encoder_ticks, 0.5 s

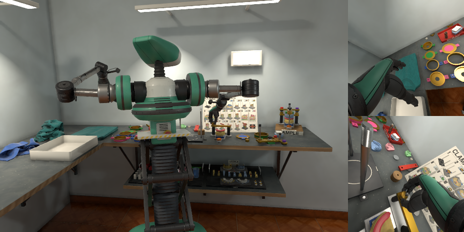R joints 93 114 -103 126 87 -40 -8, 359 -410 107, 0 0 -100, 95 31 0, 17, tips 14 32 123, 24 64 125, 6 63 125, -10 43 56, -22 42 51. L joints 83 95 -48 130 87 -82 37, 398 333 335, -1 1 -100, -100 -1 0, 96, tips 15 12 123, 21 -106 124, 4 -106 125, -13 -107 122, -28 -104 102. Torso joints 264. Base. Camera -1461 141 523, 97 -14 -19, -15 -99 -3
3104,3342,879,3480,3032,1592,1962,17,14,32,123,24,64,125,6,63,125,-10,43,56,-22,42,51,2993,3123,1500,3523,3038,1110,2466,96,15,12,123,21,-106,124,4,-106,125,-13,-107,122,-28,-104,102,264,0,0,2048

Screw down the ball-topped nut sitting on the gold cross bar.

3126,3346,846,3576,2672,1515,2509,2,17,47,118,22,53,121,5,55,121,-10,44,55,-21,42,51,2994,3123,1502,3523,3039,1108,2466,96,15,12,123,21,-106,124,4,-106,125,-13,-107,122,-28,-104,102,263,0,0,2048
